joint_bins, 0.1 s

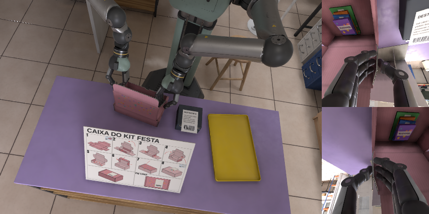R joints 91 47 -99 121 -65 -31 57, 565 -157 994, 52 12 -85, -20 98 2, 1, tips 0 -12 145, 23 5 145, 0 6 147, -23 8 147. L joints 102 24 -111 118 -69 -29 87, 549 70 993, 53 -5 -85, 9 100 -1, 0, tips 0 11 145, 23 -6 146, 0 -7 147, -23 -9 147. Torso joints 785. Base. Camera 1018 170 1899, -44 -10 -89, -42 90 10

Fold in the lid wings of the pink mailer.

127 129 131 125 131 138 124 3 128 128 128 128 128 128 128 128 128 128 128 128 127 133 130 127 135 134 122 3 128 128 128 128 128 128 128 128 128 128 128 128 128 128 128 128
